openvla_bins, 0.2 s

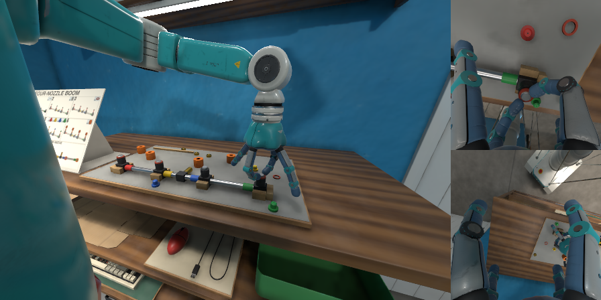R 264 -161 75, 0 95 32, -68 -24 69, 126, tips 0 -73 123, 72 0 123, 0 72 123, -72 0 123. L 81 61 342, -1 94 33, 75 -22 63, 15, tips 0 15 111, 87 0 116, 0 -13 111, -79 0 120. Base. Head 47 19. Camera 232, 0 -95 -33

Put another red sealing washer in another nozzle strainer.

128 128 128 128 128 128 255 128 128 128 128 128 128 128 128 128 128 128 128 128 128 128 128 128 128 46 128 131 128 128 128 128 128 125 128 128 128 128 128 128 128 128 128
